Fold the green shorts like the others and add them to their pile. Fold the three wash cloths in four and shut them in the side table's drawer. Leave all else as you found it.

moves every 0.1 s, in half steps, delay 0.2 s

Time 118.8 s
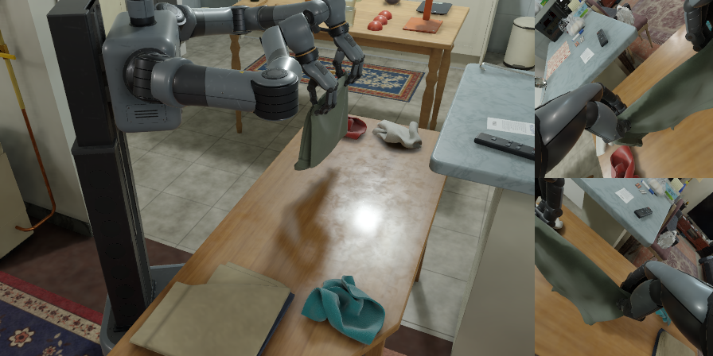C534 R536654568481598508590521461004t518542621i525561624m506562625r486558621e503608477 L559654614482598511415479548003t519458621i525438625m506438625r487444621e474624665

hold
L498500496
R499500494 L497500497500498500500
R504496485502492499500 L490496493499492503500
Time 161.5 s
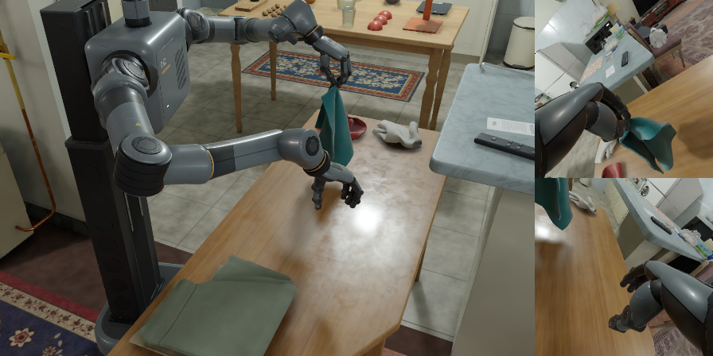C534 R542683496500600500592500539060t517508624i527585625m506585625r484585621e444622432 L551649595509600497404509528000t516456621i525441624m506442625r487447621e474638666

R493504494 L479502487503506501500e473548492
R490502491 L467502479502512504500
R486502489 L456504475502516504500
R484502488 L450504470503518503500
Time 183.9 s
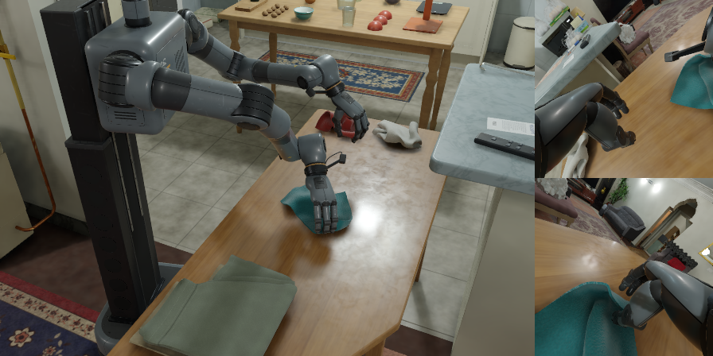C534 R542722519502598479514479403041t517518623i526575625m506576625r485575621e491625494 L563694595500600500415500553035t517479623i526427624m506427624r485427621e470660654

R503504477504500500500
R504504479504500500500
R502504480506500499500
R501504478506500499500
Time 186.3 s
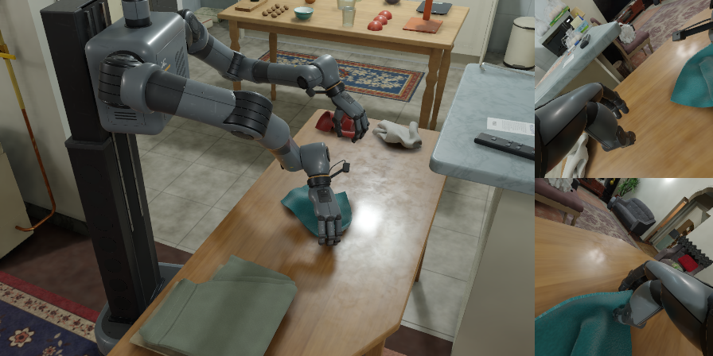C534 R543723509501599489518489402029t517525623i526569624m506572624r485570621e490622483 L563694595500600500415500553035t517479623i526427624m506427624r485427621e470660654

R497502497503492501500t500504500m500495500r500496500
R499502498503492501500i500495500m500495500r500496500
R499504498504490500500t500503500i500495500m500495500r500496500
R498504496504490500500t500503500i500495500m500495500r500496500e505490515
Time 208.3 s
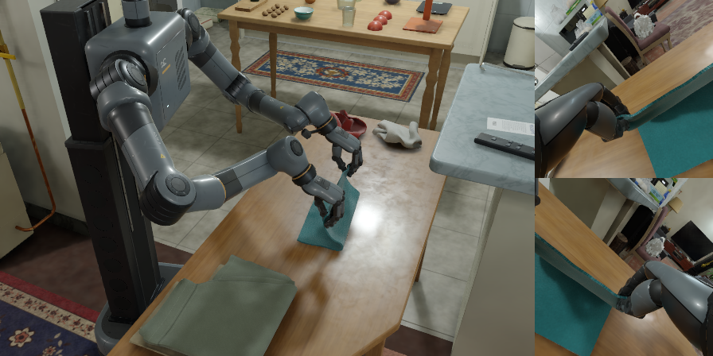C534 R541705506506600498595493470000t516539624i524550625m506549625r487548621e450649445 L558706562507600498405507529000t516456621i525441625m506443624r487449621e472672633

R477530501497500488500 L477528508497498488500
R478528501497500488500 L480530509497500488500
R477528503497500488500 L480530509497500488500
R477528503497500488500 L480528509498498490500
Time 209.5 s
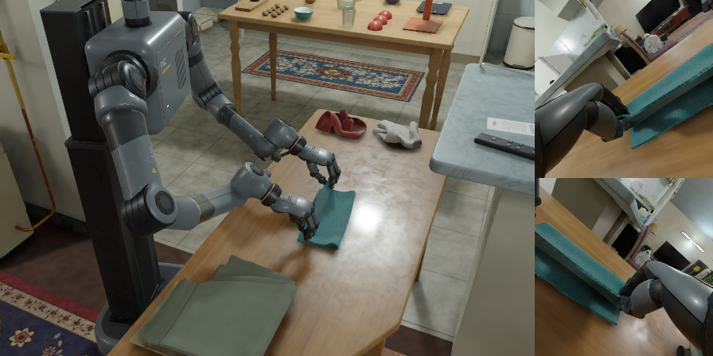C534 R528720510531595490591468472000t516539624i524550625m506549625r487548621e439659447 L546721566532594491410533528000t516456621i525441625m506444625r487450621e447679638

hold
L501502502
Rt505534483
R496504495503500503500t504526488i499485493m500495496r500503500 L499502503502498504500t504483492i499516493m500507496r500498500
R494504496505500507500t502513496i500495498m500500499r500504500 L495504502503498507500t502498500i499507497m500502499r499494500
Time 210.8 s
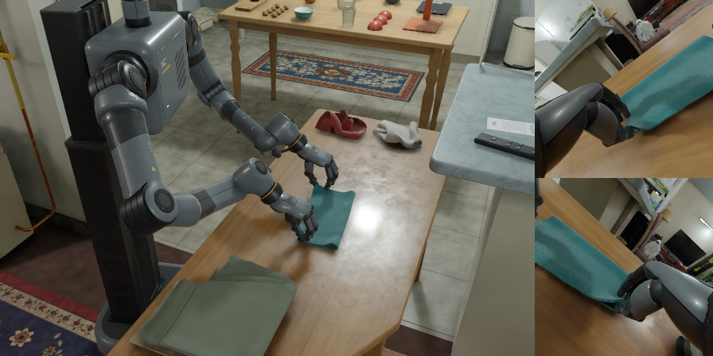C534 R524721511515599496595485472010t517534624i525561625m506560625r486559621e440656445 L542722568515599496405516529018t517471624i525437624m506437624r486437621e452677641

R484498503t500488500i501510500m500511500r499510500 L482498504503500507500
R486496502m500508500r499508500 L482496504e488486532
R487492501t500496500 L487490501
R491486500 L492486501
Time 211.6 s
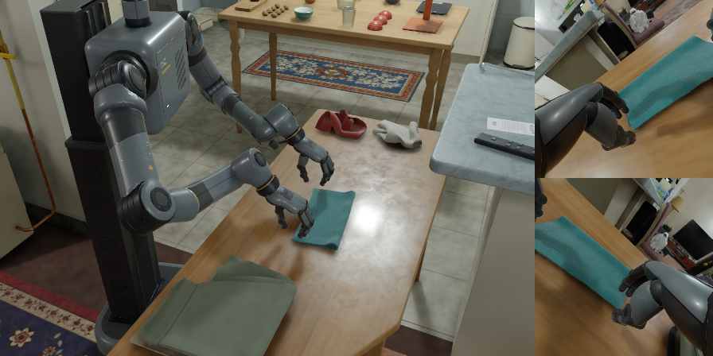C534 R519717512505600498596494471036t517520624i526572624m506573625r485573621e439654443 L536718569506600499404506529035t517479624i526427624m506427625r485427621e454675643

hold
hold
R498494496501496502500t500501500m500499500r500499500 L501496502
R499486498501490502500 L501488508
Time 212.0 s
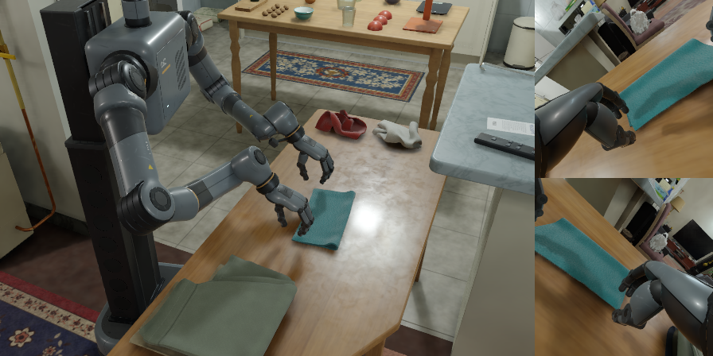C534 R519716512505600498596495471036t517520624i526572624m506573625r485573621e439654443 L536717569506600499404506529035t517479624i526427624m506427625r485427621e454675643

R502480499501486502500e527488501 L502480514
R504474500501482502500 L503476516
R506470499502478504500 L506472519
R506472504502476504500 L506472524
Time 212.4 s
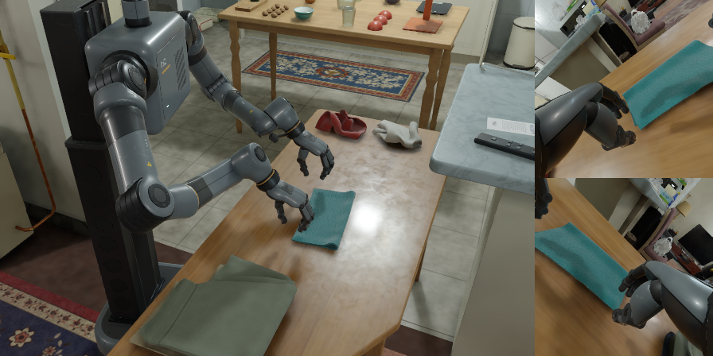C534 R519712513504600499598496479035t517521624i526572624m506572625r485572621e439651441 L536713572506600499404506529035t517479624i526427624m506427625r485427621e454674645

R509476505502476504500 L506472524
R510482507502476504500 L505476526
R510490509502474504500 L508480527
R513498510502470504500 L508482529501502502500
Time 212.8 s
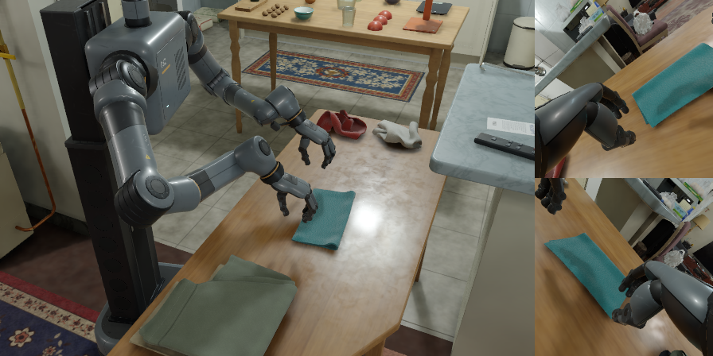C534 R520706514501600500600499497034t517521624i526572624m506572625r485572621e441645438 L538707577506600498404506529035t517479624i526427624m506427625r485427621e454671649

R518502516500466504500 L509484531501504502500
R524504525499464503500 L507486532501506502500
R530502535499464503500 L507488532503506501500
R535502539499464503500e575496537 L510488533501504502500
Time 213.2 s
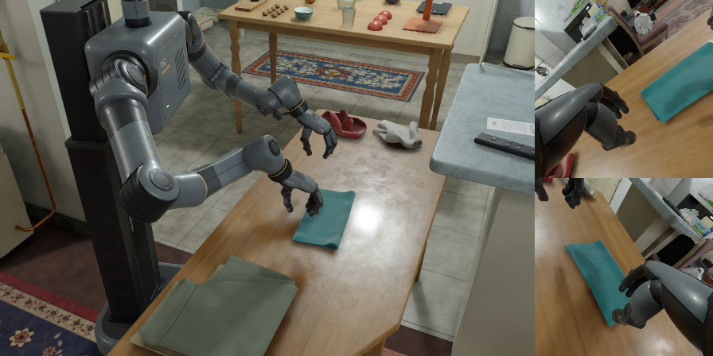C534 R524705518498600499598502520034t517521624i526572624m506572625r485572621e444641437 L539702584505600498405505531035t517479624i526427624m506427625r485427621e454668654

R537502545500464504500e580492544 L510488533501504502500
R540504546500464504500e581494550 L511488535501506502500
R541504548499462503500e581492554 L511490535502506504500
R541504548499462503500 L510490537502504504500
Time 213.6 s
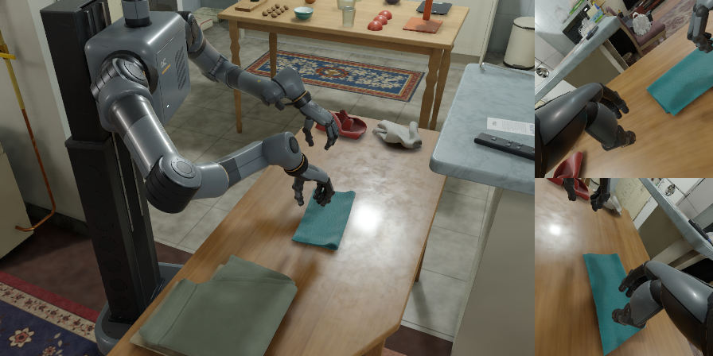C534 R531705527496600497589505546034t517521624i526572624m506572625r485572621e454638442 L541699592504600499406504534035t517479624i526427624m506427625r485427621e453663660

R539502549499464503500 L512490538501504502500
R536504548499464503500 L512492538501506502500
R534506548499462503500 L511494539501506502500e483454536
R535508550498462501500 L511494541501504502500
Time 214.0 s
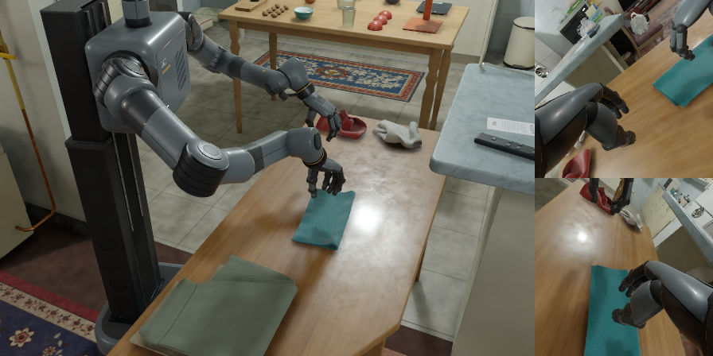C534 R540705538495600495572508569034t517521624i526572624m506572625r485572621e467635450 L544696601502600499408502538035t517479624i526427624m506427625r485427621e453657665

R536512552498464501500 L514496542501504502500
R536514552496464502500 L514498542501506502500
R535512550496466502500 L513498540501506502500
R531510545498470501500 L512500536501504502500
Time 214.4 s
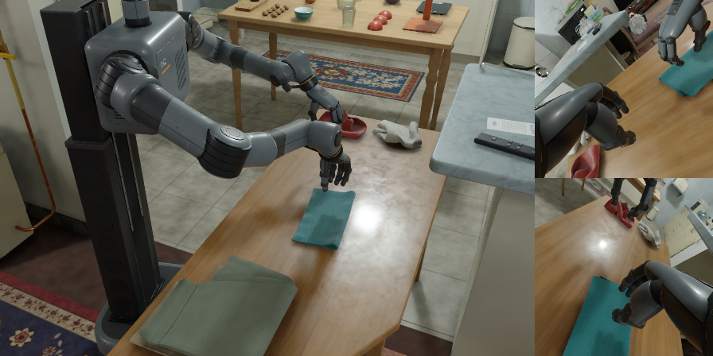C534 R547707550495599491551510586034t517521624i526572624m506572625r485572621e479633463 L546694610501600499409501542035t517479624i526427624m506427625r485427621e452650670

R523510538500476500500 L508500527
R518508527500482500500 L504502520503502501500
R509506511499490498500 L504502509
hold
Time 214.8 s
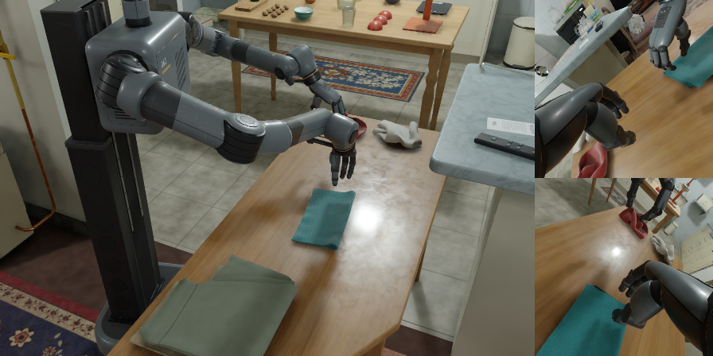C534 R553709560496599489532512594034t517521624i526572624m506572625r485572621e486634478 L548694618500600500410500544035t517479624i526427624m506427625r485427621e451645673

R498502496500500500500
hold
hold
hold
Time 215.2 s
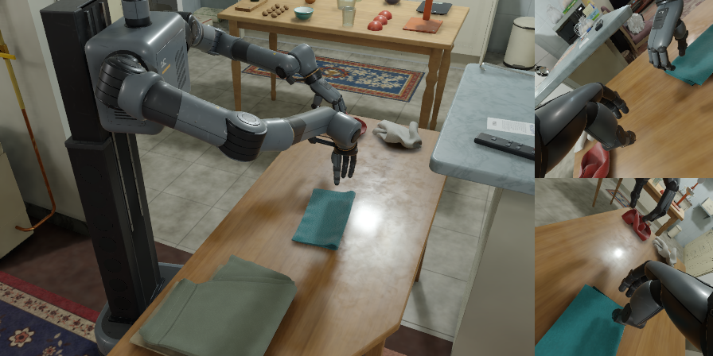C534 R554710561496599488529512595034t517521624i526572624m506572625r485572621e486635482 L549694620500600501410500545035t517479624i526427624m506427625r485427621e451644674

hold
R495510504
R494522511502502499500
R494532516
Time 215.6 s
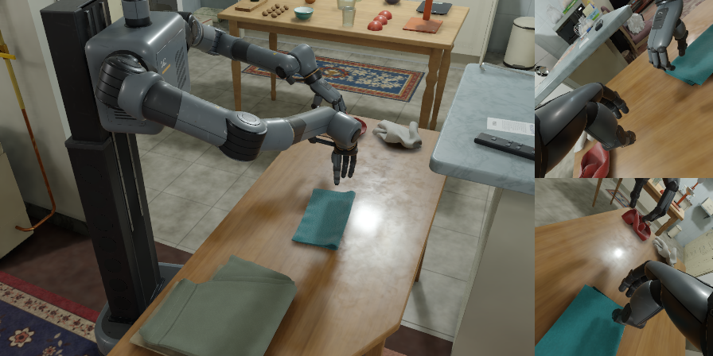C534 R554710561496599488529512595034t517521624i526572624m506572625r485572621e486635482 L549694619500600501410500545035t517479624i526427624m506427625r485427621e451644674

R493536514502502499500
R494538507e503512547
R496540502502500499500e503510547
R499536498
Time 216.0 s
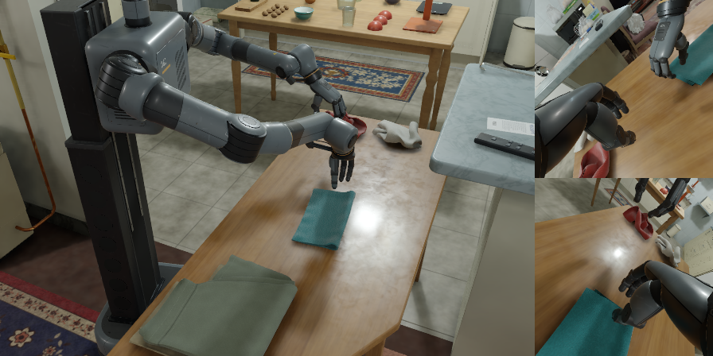C534 R553717564496599489530512595034t517521624i526572624m506572625r485572621e486638485 L549694620500600501410500545035t517479624i526427624m506427625r485427621e451644674

R499530498
R499518498
hold
R497500497
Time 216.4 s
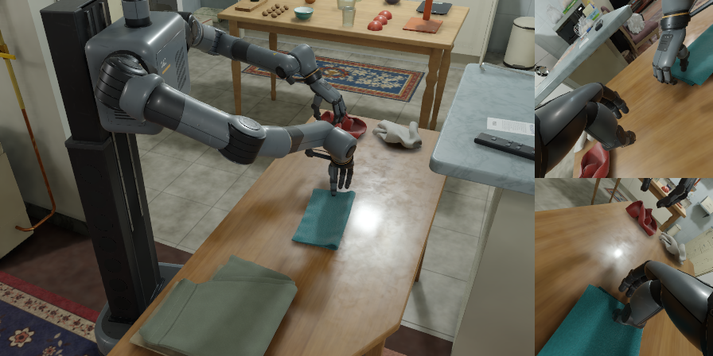C534 R553723564496599490530511595034t517521624i526572624m506572625r485572621e486641488 L549694620500600501410500545035t517479624i526427624m506427625r485427621e451644674

hold
hold
hold
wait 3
R497500499
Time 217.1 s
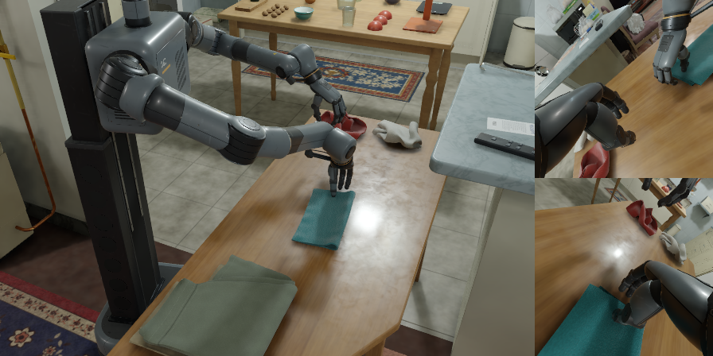C534 R553723565497599490530511595034t517521624i526572624m506572625r485572621e485641489 L549694620500600501410500545035t517479624i526427624m506427625r485427621e451644674

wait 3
R498502496
R498504496
R498506496
R497508497
R497508497
R498508496
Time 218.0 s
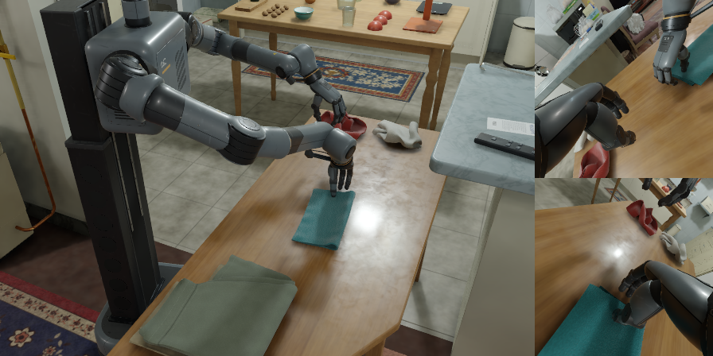C534 R553724565497599490530511595034t517521624i526572624m506572625r485572621e485641489 L549694620500600501410500545035t517479624i526427624m506427625r485427621e451644674

R498508496
Ri500500501
L500504496
hold
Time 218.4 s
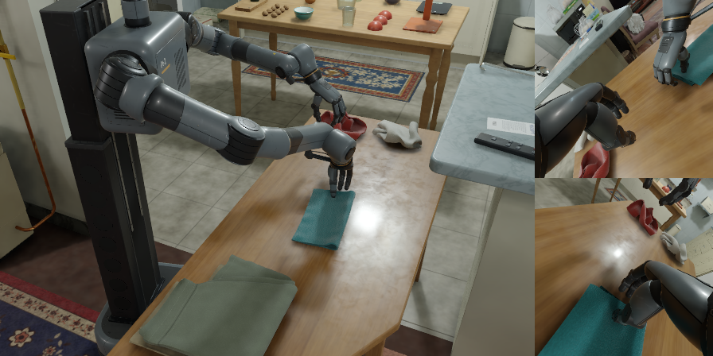C534 R553724565497599490530511595034t517521624i526571625m506572624r485572621e485642489 L549693620500600501410500545035t517479624i526427624m506427625r485427621e451644674

hold
Rt500501500
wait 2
R497508493t500503500i500498500r500495500
R496508491498500501500t501509498i500495499m500498499r501493500
R496508491496500502500t501517496i499490498m500495499
R496508491495500502500t503527492i499484496m500492498
R497506493m500493498r500498500
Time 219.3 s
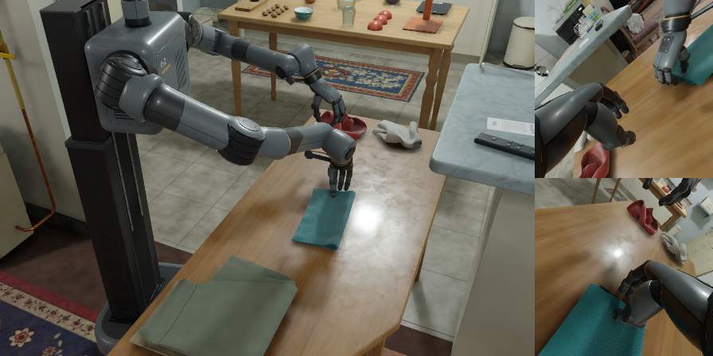C534 R553724564497599489530511595029t517525623i526569624m506571624r486567621e485641489 L549694620500600501410500545035t517479624i526427624m506427625r485427621e451644674

R497504493496500500500t503523491i499486495m500492498r500497500
R497504493496500500500t502517493i499489496m500493498r500496500
R496504491495500502500i499488496m500493499r500496500
R496506491495502502500t502516493i499487496m500494499r500496500
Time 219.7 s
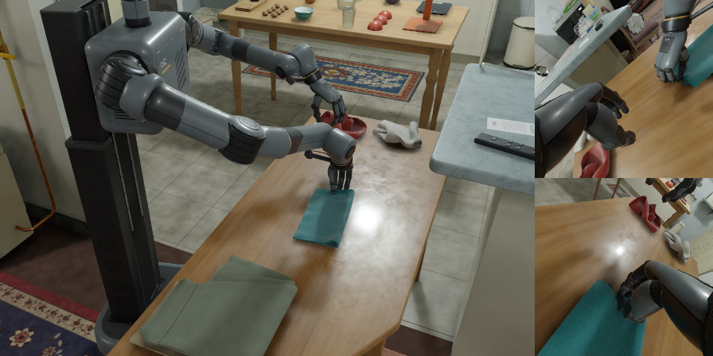C534 R553725563496599486530515594001t518543619i525559622m506562622r486563621e486641489 L549694620500600501410500545035t517479624i526427624m506427625r485427621e451644674

R496508491495502502500t502517492i499485495m500494499r500497500
R496508491493500503500t502518492i499484495m500494499r500497500
R496506491491500504500m500493498r500497500
R496506491493500503500t502519491i499483494r500497500
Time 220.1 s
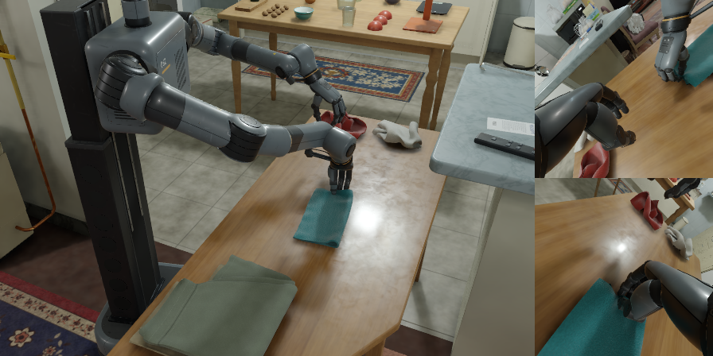C534 R552725562494598482530519593000t518543619i525559623m506560623r486559621e486640490 L549694620500600501410500545035t517479624i526427624m506427625r485427621e451644674

R496508491t503520490i499482493m500493497r500497500
R497508493498500501500
hold
Rm500493498
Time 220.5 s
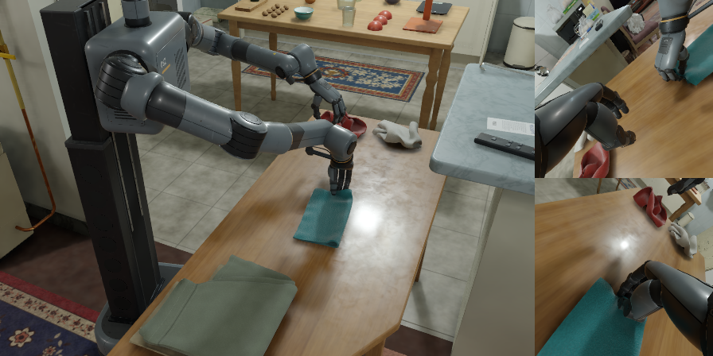C534 R552725562493597479530523593000t518543620i525559624m506559623r487556621e486639492 L549694620500600501410500545035t517479624i526427624m506427625r485427621e451644674

Rt503521490
hold
Rm500492497r500499500
Ri498481493
hold
Rt503522490r500499500
R498500495500500500500m500492497
R495496489t503523489r500499500
R494488485502500499500i498480492m500491497r500498500
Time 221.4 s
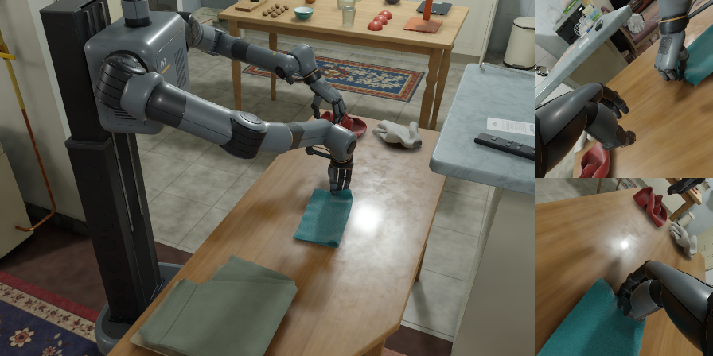C534 R552724562493597478530523593000t518543620i525559625m506558624r487554621e486639492 L549694620500600501410500545035t517479624i526427624m506427625r485427621e451644674

R494480485505500498500t503523488m500491496
R494470485505500498500t503524488
R492468482506500499500i498479491m500491496r500499500
R493466479508500499500
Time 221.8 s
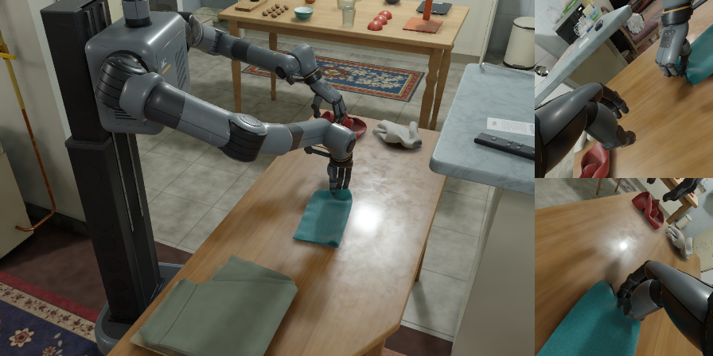C534 R551721560494598480530520593000t518543621i525559625m506557624r487553621e486638487 L549694619500600501410500545035t517479624i526427624m506427625r485427621e451644674

R490470478508500499500
R491470475507500497500
R491472474508500499500
R491474474508500499500
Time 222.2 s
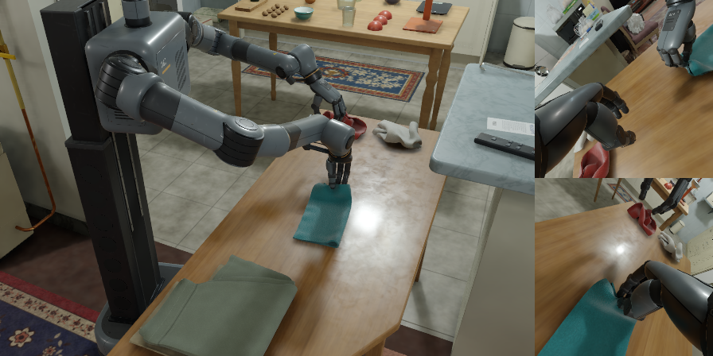C534 R550713556496599486530515594000t518543621i525559625m506557624r487552621e485636478 L549694619500600501410500545035t517479624i526427624m506427625r485427621e451644674

R490474472508500499500
R489476470508500499500e498484486
R490478467510500498500
R490478467510500498500
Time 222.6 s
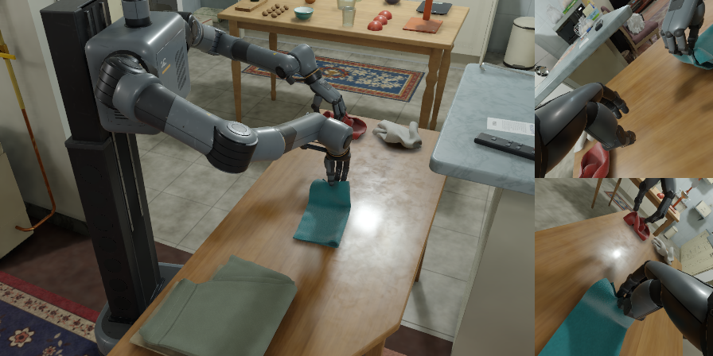C534 R548707551498600491530509595000t518543621i525559625m506557624r487552621e482633468 L549694620500600500410500545035t517479624i526427624m506427625r485427621e451644674

R488482468508500499500
R492486471506500499500
R494490476504500500500
R495494485
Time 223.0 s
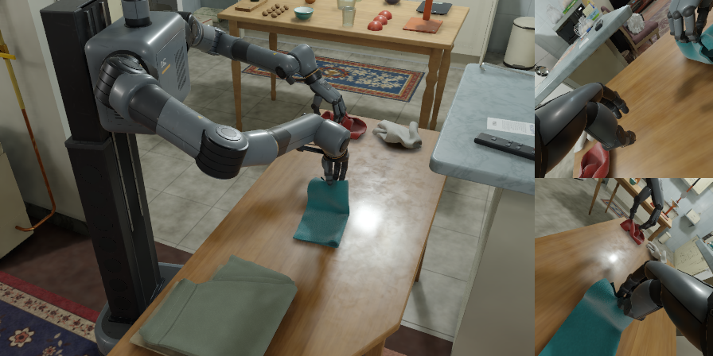C534 R546702544500600498531502595000t518543621i525559625m506557624r487552621e476631458 L549694619500600501410500545035t517479624i526427624m506427625r485427621e451644674

hold
R500502496
hold
R499502498502500499500
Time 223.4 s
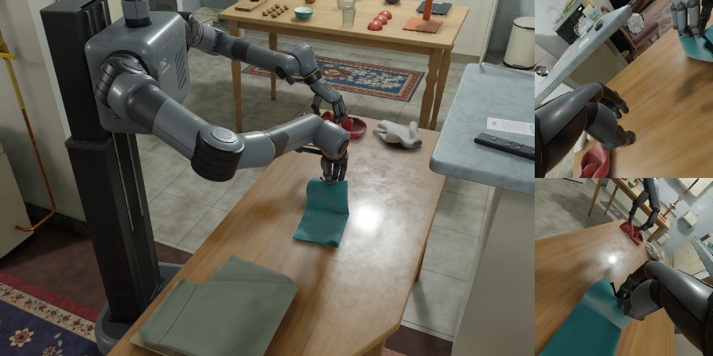C534 R545701542500600499531501595000t518543621i525559625m506557624r487552621e475631457 L549694619500600501410500545035t517479624i526427624m506427625r485427621e451644674

R499502498
hold
hold
hold
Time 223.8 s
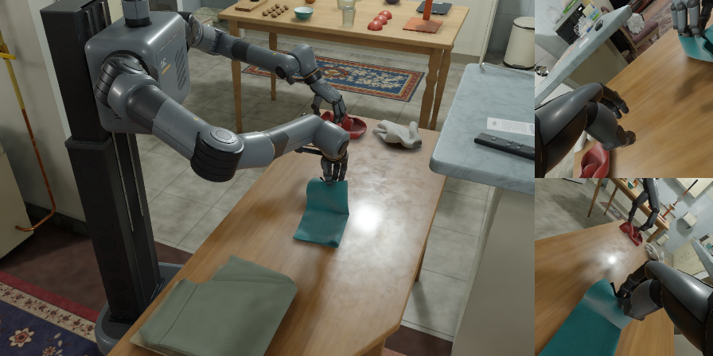C534 R545701542500600499531501595000t518543621i525559625m506557624r487552621e475631457 L549694619500600501410500545035t517479624i526427624m506427625r485427621e451644674

R501504497
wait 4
R498502490502500499500
R494504481504500500500
R492506473508500499500
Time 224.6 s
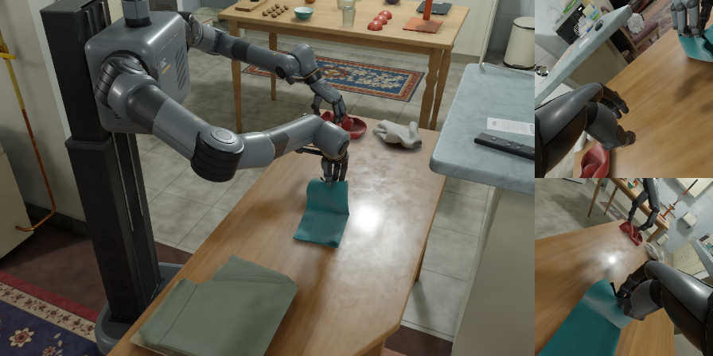C534 R545701542500600499531501595000t518543621i525559625m506557624r487552621e475631457 L549694619500600501410500545035t517479624i526427624m506427625r485427621e451644674

R491506469510500498500
R489508465510500498500
R488510464510500498500
R489512461512500497500
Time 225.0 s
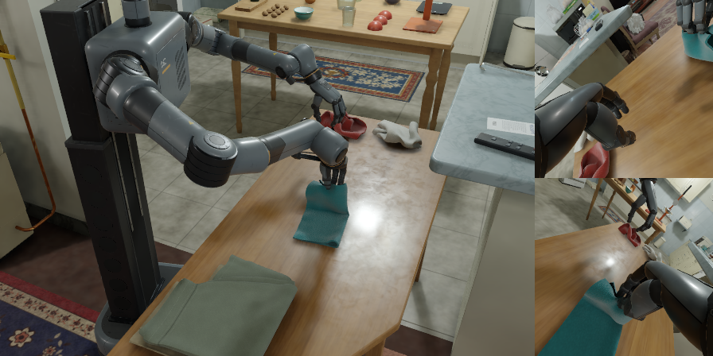C534 R544701538502600504531496595000t518543621i525559625m506557624r487552621e471632453 L549694619500600501410500545035t517479624i526427624m506427625r485427621e451644674

R490514463512500497500e490504493
R489516465512500497500
R489516465510500498500
R490518467510500498500
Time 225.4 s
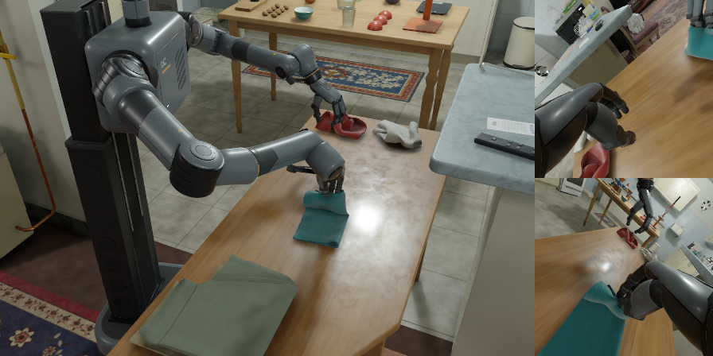C534 R542703531504599512530487594000t518543621i525559625m506557624r487552621e465634447 L549694619500600501410500545035t517479624i526427624m506427625r485427621e451644674

R491518469510500498500
R491522469512500497500
R491524469512500497500m500491496
R491528469510500498500
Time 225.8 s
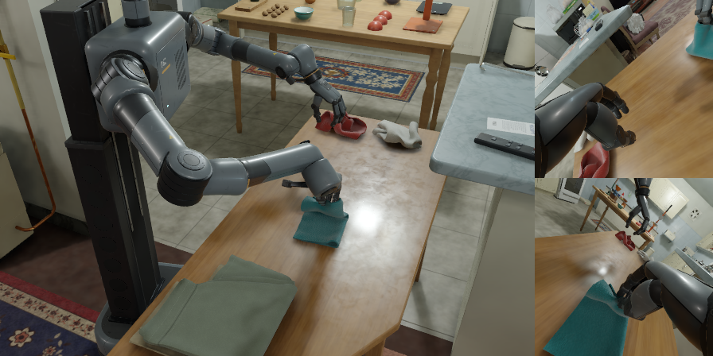C534 R539707524507598520530479593000t518544621i525559625m506557624r487552621e458638444 L549694620500600501410500545035t517479624i526427624m506427625r485427621e451644674

R492530471510500498500r500499500
R492532473510500498500
R493532475510500498500
R492532477510500498500
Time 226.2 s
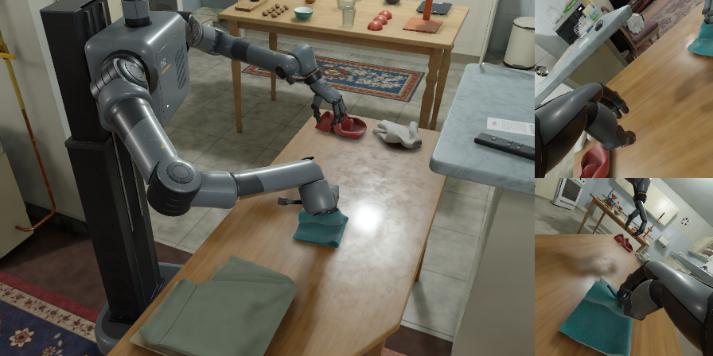C534 R538711519509596527530472591000t518544621i525559625m506557624r487552621e454642443 L549694619500600501410500545035t517479624i526427624m506427625r485427621e451644674

R493530479508500499500
R495526483505500498500
R497522488505500498500
hold
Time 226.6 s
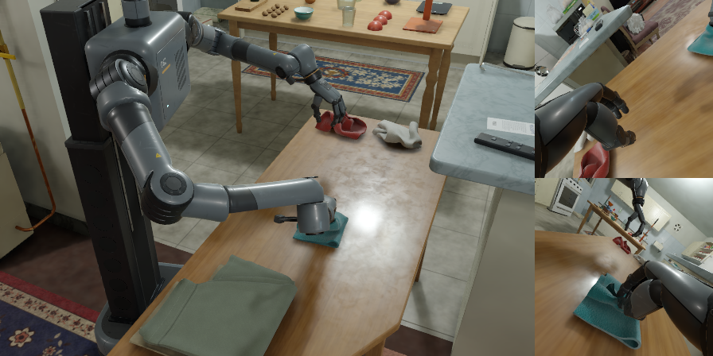C534 R536717514510594534529465589000t517544621i525559625m506557624r487551621e450648444 L549694619500600501410500545035t517479624i526427624m506427625r485427621e451644674

R499508494
R500504496
hold
hold
R499504494495500502500e521480497
